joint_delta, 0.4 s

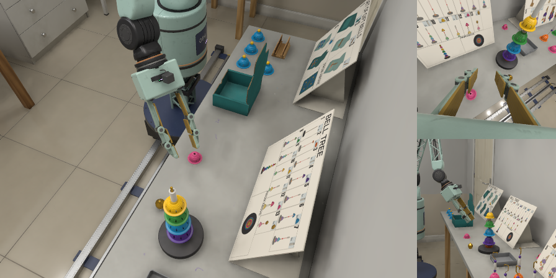R joints 72 35 127 123 27 24, 386 -701 160, 52 -38 -77, -59 -81 1, 57. Torso joints 94. Base. Camera 679 -1186 935, -24 55 -80, 92 39 -1

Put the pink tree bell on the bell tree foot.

R492535567619557358500
